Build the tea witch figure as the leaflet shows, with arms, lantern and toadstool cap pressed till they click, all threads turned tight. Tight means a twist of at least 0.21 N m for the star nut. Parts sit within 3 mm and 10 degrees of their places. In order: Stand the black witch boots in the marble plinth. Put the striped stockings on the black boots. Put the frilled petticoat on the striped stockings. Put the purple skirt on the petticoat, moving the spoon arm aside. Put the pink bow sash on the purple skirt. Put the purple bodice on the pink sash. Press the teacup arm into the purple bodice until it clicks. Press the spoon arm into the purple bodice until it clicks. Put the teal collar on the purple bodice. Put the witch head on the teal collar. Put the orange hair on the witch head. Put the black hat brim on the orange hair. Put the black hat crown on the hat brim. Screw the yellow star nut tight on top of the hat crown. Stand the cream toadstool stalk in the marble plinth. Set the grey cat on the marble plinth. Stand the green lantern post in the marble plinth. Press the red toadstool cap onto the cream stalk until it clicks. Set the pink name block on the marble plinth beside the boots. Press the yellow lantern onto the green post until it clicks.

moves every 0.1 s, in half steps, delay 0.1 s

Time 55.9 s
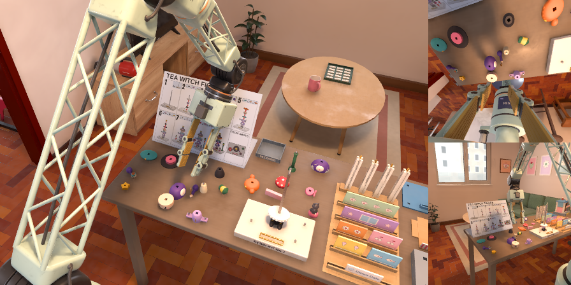C541 R487696443465586464573500431052e472537405

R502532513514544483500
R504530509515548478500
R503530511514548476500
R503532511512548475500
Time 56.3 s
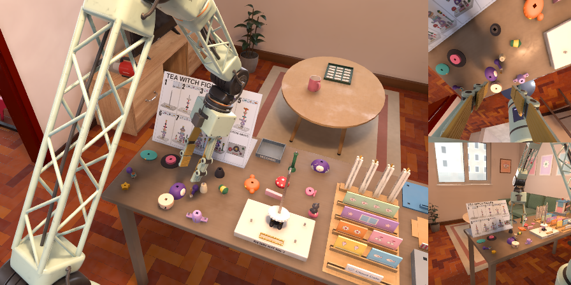C541 R488702445467593482548500412078e471533398

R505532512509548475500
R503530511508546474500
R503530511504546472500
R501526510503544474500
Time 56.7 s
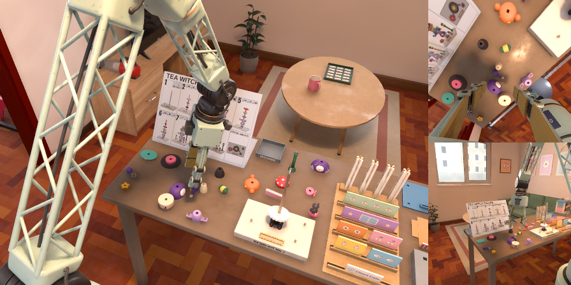C541 R489709447480598497514500401083e467530394

R502526508501540478500
R503522506499532481500
R500516507499522486500
R498508503499512490500
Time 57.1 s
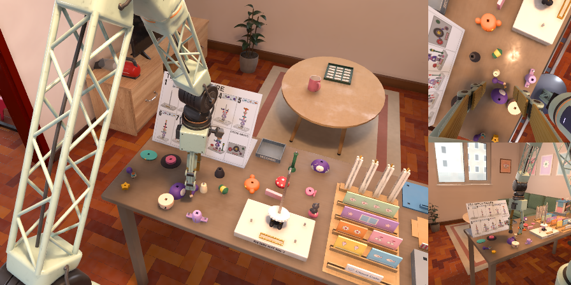C541 R489715449496600501484500401083e462529397

R500502500
hold
R500500500500500500500
hold
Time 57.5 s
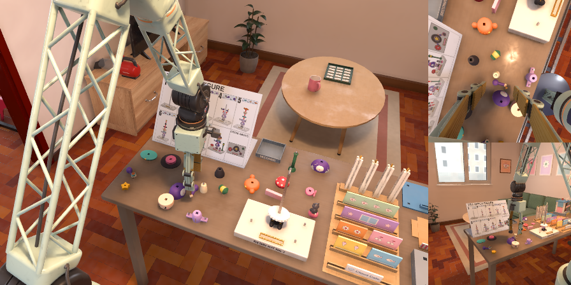C541 R489716450500600500479500402083e460529398

hold
R501516498
R501540498500502500500
R502558501
